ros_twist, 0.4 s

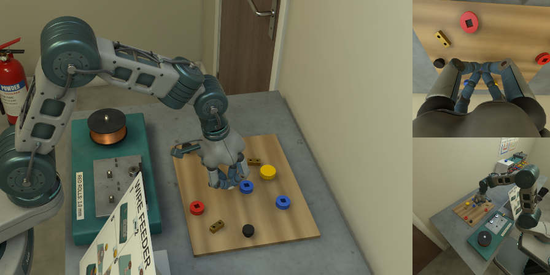R 639 92 81, 22 2 -98, 67 73 16, 12, tips 0 -15 157, 16 0 157, 0 15 157, -15 0 157. Base. Camera 397 -698 959, 17 72 -67, 98 -21 2

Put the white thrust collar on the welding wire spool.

twist: {linear: {x: -0.092, y: 0.080, z: 0.043}, angular: {x: -0.04, y: -0.50, z: 0.46}}
gripper: {position: 0.000}
thumb: {thumb_x: 0.000, thumb_y: 0.000, thumb_z: 0.000}
index: {index_x: 0.000, index_y: 0.000, index_z: 0.000}
middle: {middle_x: 0.000, middle_y: 0.000, middle_z: 0.000}
ring: {ring_x: 0.000, ring_y: 0.000, ring_z: 0.000}
cmd_vel: {linear: {x: 0.000, y: 0.000}, angular: {z: 0.000}}
